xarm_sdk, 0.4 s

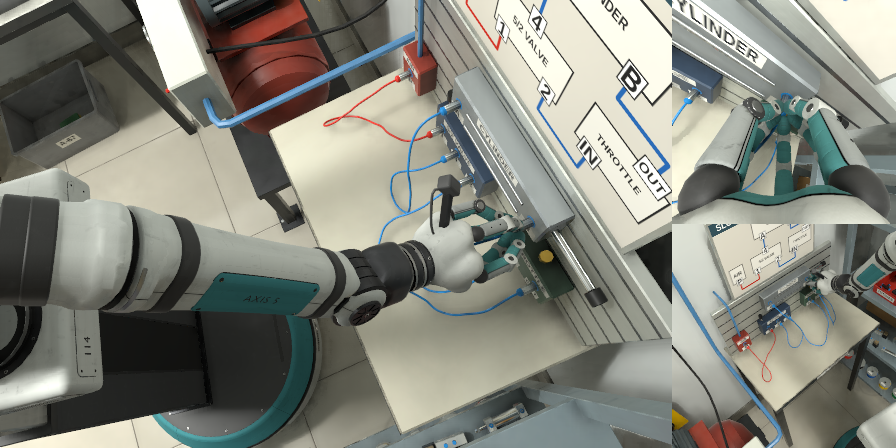R 763 -36 237, 87 16 -46, 3 -96 -27, 8, tips 0 -12 147, 11 -4 147, 7 10 148, -7 9 147, -11 -4 147. Camera 594 -171 884, -8 31 -95, 96 -23 -16
arm.set_servo_cartesian([763.2, -36.2, 237.0, -149.4, -57.5, -24.6])
arm.set_gripper_position(41)
arm.move_thumb(0.0, -12.3, 147.3)
arm.move_index(11.4, -3.8, 147.1)
arm.move_middle(7.4, 9.9, 147.5)
arm.move_ring(-6.7, 8.7, 146.9)
arm.move_little(-10.8, -3.8, 146.7)

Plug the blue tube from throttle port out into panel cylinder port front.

arm.set_servo_cartesian([760.1, -36.4, 238.1, -148.9, -58.0, -25.0])
arm.set_gripper_position(0)
arm.move_thumb(0.0, -11.0, 146.7)
arm.move_index(11.0, -3.4, 146.4)
arm.move_middle(6.8, 8.4, 146.3)
arm.move_ring(-5.4, -0.8, 142.7)
arm.move_little(-2.7, 3.3, 141.7)
